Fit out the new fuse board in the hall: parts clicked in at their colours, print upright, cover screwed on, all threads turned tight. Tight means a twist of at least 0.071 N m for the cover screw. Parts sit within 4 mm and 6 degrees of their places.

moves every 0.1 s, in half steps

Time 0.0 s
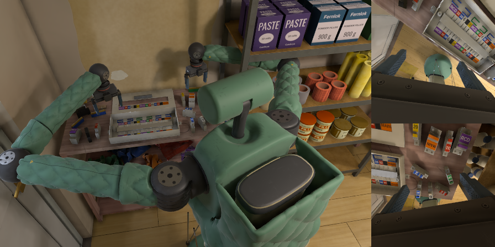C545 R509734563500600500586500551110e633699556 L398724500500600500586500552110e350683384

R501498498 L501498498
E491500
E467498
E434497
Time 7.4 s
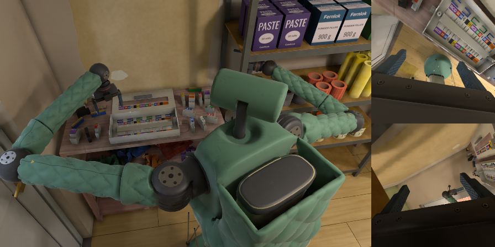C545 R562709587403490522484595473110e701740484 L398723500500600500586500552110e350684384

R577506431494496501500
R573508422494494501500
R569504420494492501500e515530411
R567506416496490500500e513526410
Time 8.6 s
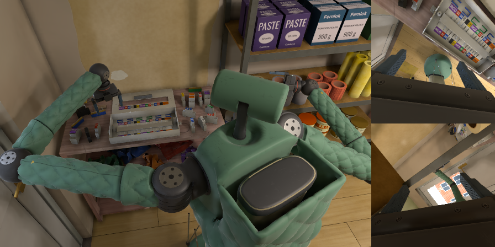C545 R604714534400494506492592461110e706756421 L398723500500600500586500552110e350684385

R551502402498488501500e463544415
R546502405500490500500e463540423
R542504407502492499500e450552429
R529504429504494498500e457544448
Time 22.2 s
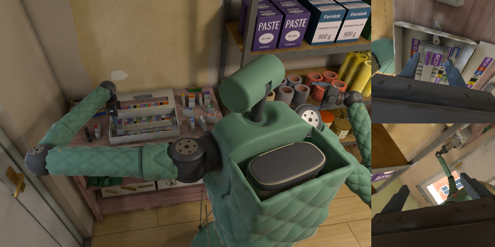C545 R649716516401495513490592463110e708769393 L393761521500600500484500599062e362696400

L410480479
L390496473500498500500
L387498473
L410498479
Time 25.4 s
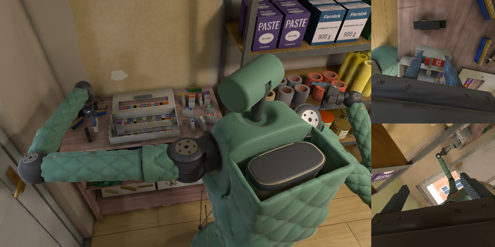C545 R649716516401495513490592463110e708769393 L367755516500600501484500599044e362694390

L555436508
L590468518
L620488525e500498545
L634498525e501500555
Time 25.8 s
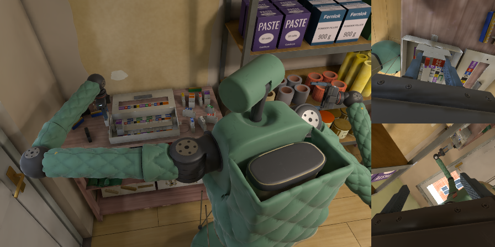C545 R649716516401495513490592463110e708769393 L387750520500600500484500599044e362693395

L628496522500502500500e502504557
L599496515e502504548
L562496509
L528496503
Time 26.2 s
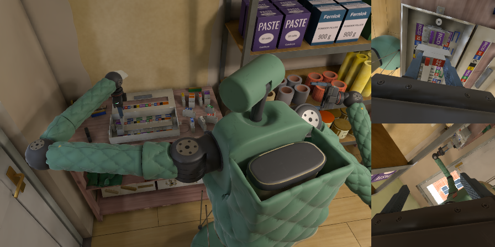C545 R649717516401495513490592463110e708769393 L405750523500600500484500599044e362693404

L510496499
hold
hold
hold
hold
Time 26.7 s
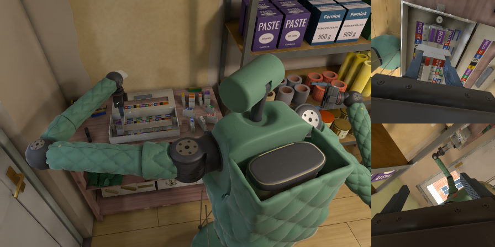C545 R649716516401495513490592463110e708769393 L405750523500600500485500599044e362693405

L500512500
L500530500
L501552499
L499562499
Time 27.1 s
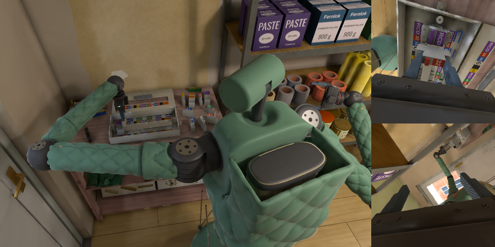C545 R649716516401495513490592463110e708769393 L405758524500600500485500599044e362695405

L497562497
L497548497e501512504
L497532497e501504507
L499522499
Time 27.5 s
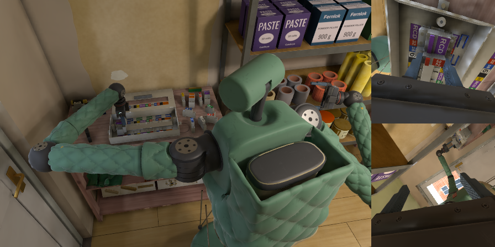C545 R649717516401495513490592463110e708769393 L404768523500600500484500599044e362698405

L500520497
L501514499
L501516499
L501520499
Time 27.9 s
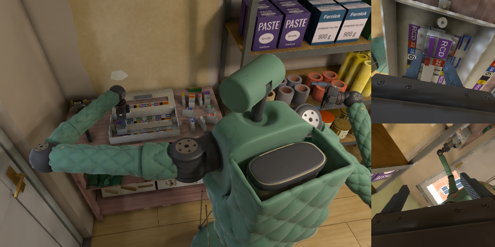C545 R649716516401495513490592463110e708769393 L404771523500600500485500599044e363699406

L501522499
L500526497
L500528497
hold
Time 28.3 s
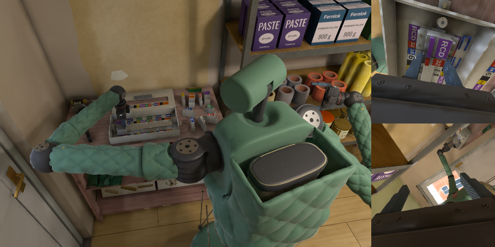C545 R649717516401495513490592463110e708769394 L404771523500600500485500599044e363700406

hold
hold
L500514497
L500502497500500500511
L500500497
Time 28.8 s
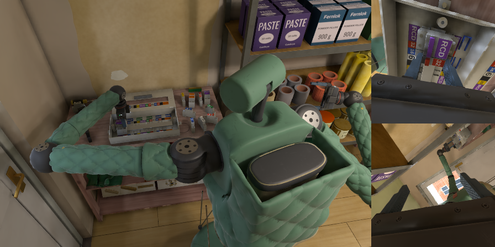C545 R649717516401495513490592463110e709769394 L404771523500600500485500599054e363700406

hold
hold
L503490497
L503474497
